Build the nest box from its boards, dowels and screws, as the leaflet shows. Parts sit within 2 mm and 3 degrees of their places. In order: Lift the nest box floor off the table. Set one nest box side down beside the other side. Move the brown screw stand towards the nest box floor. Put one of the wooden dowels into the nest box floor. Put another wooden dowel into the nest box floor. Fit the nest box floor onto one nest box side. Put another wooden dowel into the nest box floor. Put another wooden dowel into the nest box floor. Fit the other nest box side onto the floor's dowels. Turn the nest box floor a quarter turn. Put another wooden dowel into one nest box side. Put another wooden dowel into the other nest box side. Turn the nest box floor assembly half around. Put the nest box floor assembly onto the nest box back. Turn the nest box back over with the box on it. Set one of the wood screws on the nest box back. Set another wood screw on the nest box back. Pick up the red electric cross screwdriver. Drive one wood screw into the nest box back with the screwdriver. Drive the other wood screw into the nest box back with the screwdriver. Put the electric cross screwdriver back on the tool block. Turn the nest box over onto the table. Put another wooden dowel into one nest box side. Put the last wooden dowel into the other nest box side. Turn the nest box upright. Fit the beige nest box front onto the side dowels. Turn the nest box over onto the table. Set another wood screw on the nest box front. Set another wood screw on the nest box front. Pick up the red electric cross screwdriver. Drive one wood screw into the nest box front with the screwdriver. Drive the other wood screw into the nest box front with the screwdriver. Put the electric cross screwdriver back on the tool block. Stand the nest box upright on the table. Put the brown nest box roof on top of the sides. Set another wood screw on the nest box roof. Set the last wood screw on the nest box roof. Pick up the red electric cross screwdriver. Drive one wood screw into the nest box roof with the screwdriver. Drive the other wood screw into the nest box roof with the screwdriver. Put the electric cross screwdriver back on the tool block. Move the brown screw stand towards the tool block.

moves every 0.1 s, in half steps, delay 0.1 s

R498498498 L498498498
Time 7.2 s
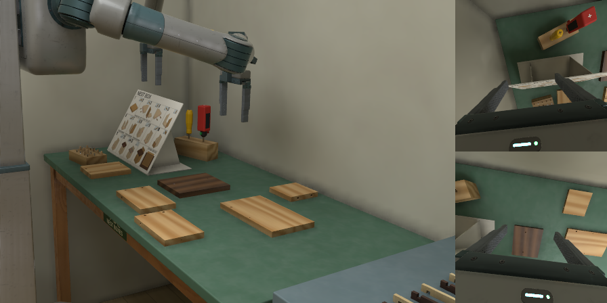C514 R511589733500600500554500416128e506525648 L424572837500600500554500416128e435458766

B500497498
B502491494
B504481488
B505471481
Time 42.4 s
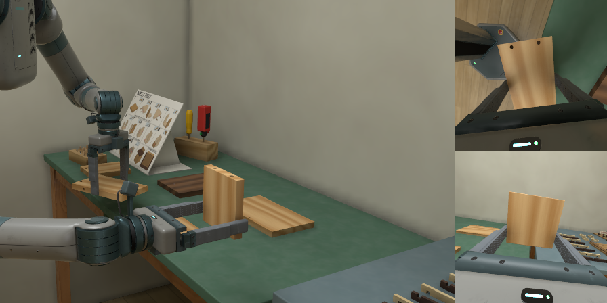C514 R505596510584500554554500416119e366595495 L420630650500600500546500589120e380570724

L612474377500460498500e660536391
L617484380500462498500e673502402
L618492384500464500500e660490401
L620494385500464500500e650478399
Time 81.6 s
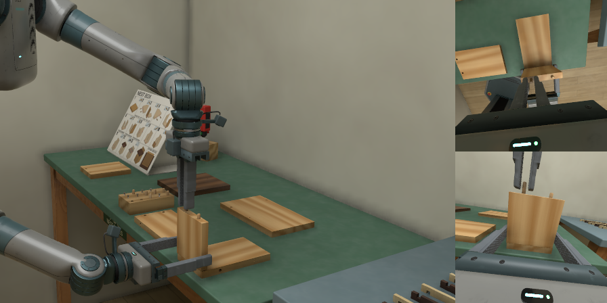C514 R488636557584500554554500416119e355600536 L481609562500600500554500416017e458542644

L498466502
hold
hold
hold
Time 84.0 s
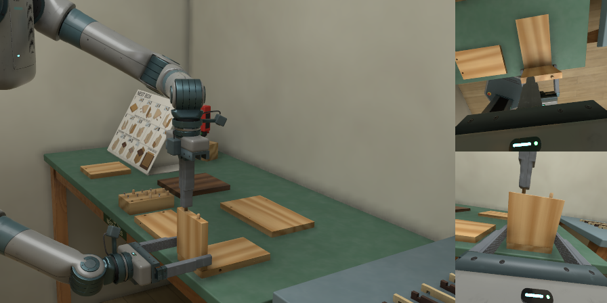C514 R488636557584500554554500416119e356600536 L481610562500600500554500416000e458542643

R498494500 L528452506
R498474500502500502500 L543444509
R497452503507500505500 L552446511
R493448508524500515500 L558448512e520454496
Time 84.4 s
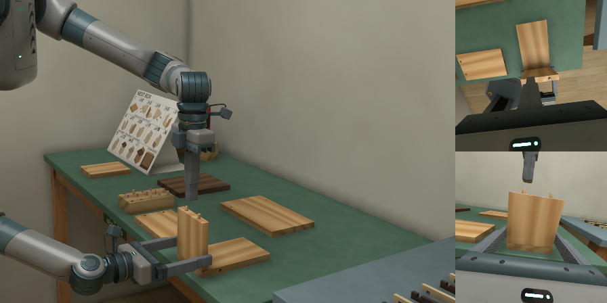C514 R488634557584500554554501416119e354600535 L486604563500600500554500416000e460537643

R489460515545500527500 L560452513
R487472517562500538500 L560452513
R486478521571502544500e481496480 L556458512
R486480520574500545500e482496475 L539468508
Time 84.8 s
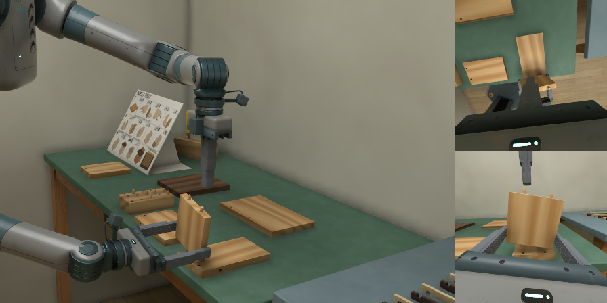C514 R487628559584500554551530419119e350600533 L496597565500600500554500416000e463530643

R486480520574500547500
R489478517574500547500
R489478515574500547500
R490476512574500547500 L498498502
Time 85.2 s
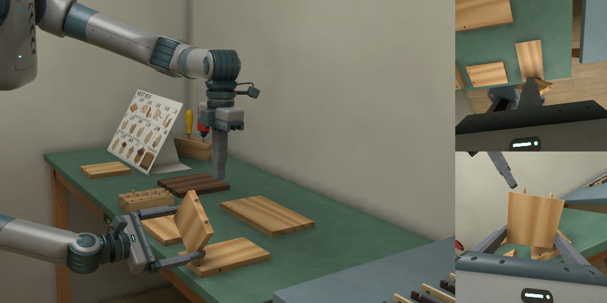C514 R485625562585501553537571440119e346599528 L500594565500600500554500416000e464528642

R492476512576500547500
R494474510574500547500
R495476507574500547500e500496445
R495474505574500547500e503494438
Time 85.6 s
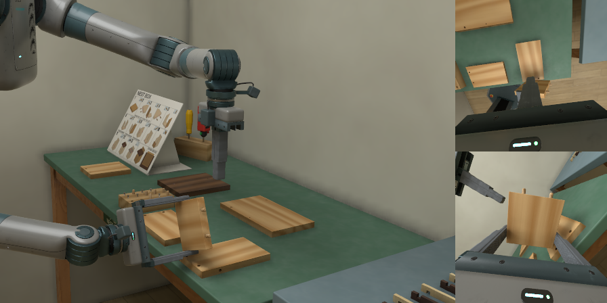C514 R484622564585501553514596476119e345598521 L500594565500600500554500416000e464528642

R497474503576500547500e508492435
R498474500576500547500e512492434
R502476498576500547500e516490433
R503478495574500547500e520490434
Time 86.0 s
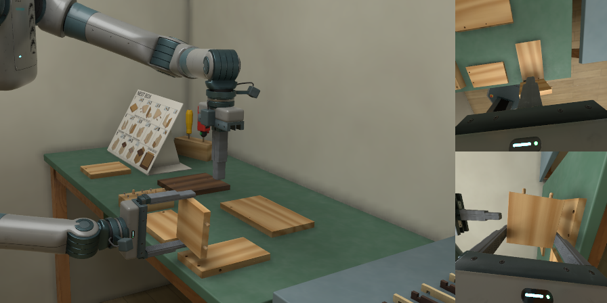C514 R484618564584501554487597518119e346597510 L500594565500600500554500416000e464528642

R505478493574500547500 L494496501
R506482490574500547500 L482488492
R506482489574500547500 L463482480
R507486486574500547500 L439490464
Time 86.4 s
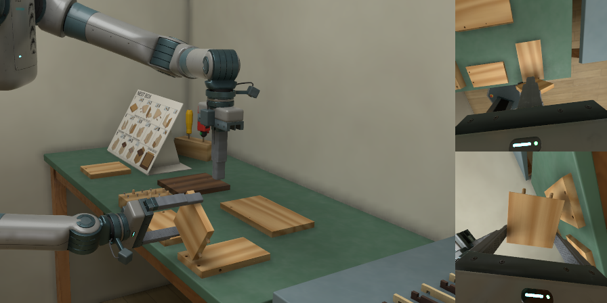C514 R485615563584501554466579551119e349595503 L499593565500600500554500416000e464528642

R509488484574500547500 L423508456
R509494484574500547500 L427526457
R509496484572502546500 L444534467
R509500486562502540500e515498486 L465528481
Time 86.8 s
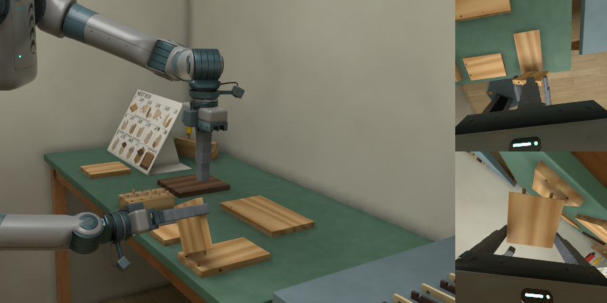C514 R487614559584501555448534579119e353593493 L488594557500600500554500416000e462532638

R508504488550502532500e510502498
R505504493533500521500e507504505
hold
hold
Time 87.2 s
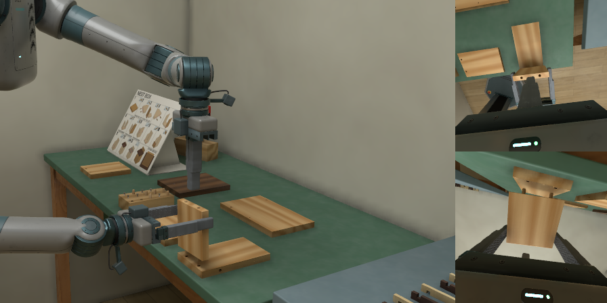C514 R488615557584501555445502584119e354593493 L485598556500600500554500416000e461534637

hold
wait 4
R497496505
R497496507
hold
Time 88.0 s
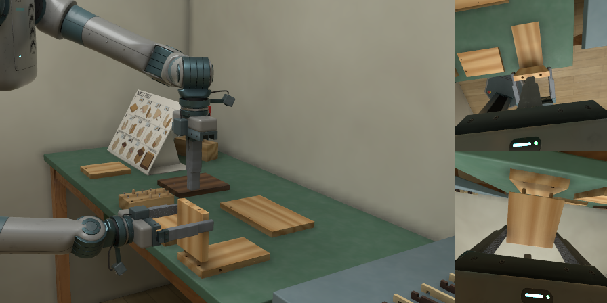C514 R488615558584501555445500584119e354593493 L485598556500600500554500416000e461534637

hold
hold
R498506500 L498510500
R500512498 L498522500500502500500
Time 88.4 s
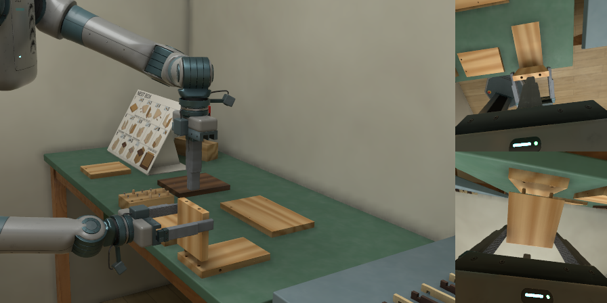C514 R488615558584501555445500584119e354594494 L485598556500600500554500416000e461534637

R500518498 L498532500
R500516498 L498534500e493512497
R498516500 L498536500e493512497
R498514500 L498534500
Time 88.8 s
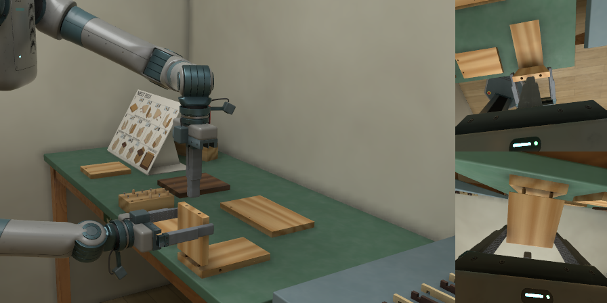C514 R488618557584501555445500584119e354594496 L485603555500600500553500415000e460536636

R498510502 L498524500
hold
hold
L498500502
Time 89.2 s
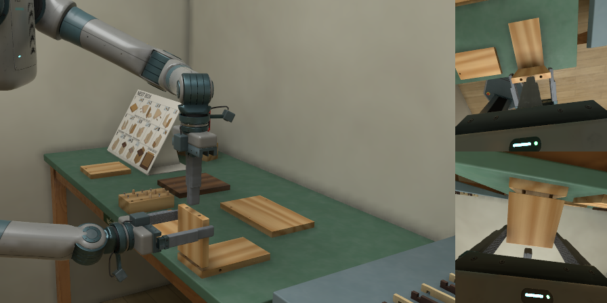C514 R488618558584500555445500584119e354595497 L485607555500600500553500415000e459537636

hold
hold
hold
L498514500
L498532500
